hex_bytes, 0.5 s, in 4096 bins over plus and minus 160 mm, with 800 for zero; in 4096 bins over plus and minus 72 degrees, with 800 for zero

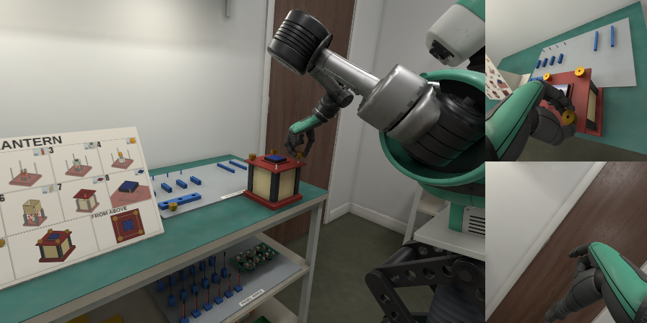R 481 87 1232, -40 76 51, -47 -65 60, 72, tips 16 -12 123, 15 106 123, 6 44 74, -10 40 66, -21 39 59. L 198 245 889, 3 100 4, 97 -2 -26, 17, tips 13 -28 125, 25 -60 126, 7 -60 125, -10 -43 56, -22 -41 51. Base. Camera 416, 1 30 95, 100 -4 0

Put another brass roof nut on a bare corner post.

80080080080080080040C8008008008008008008008008008008008008008008007F7805890800800800FAE8148037F5800800800800800800800800800800800800800800800
